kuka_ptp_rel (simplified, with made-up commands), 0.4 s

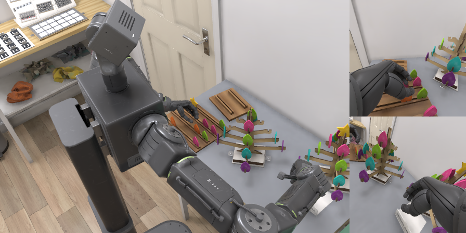R joints 44 81 -65 102 120 -39 -38, 448 -322 142, -10 27 -96, 78 62 10, 14, tips 10 28 104, 18 54 105, 4 54 105, -10 61 102, -23 63 92. L joints 62 70 -125 137 141 51 -23, 345 142 103, 23 -67 -71, -97 -24 -9, 15, tips 10 -27 104, 18 -55 105, 4 -55 105, -11 -61 102, -23 -63 92. Torso joints 844. Base. Camera -123 -820 1139, 27 68 -69, 87 -48 -13

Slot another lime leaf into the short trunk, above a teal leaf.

R: GRIP(14.0)
L: PTP_REL {A1 -1.31, A2 -3.13, A3 0.53, A4 -1.94, A5 0.00, A6 1.63, A7 0.72}
L: GRIP(14.9)
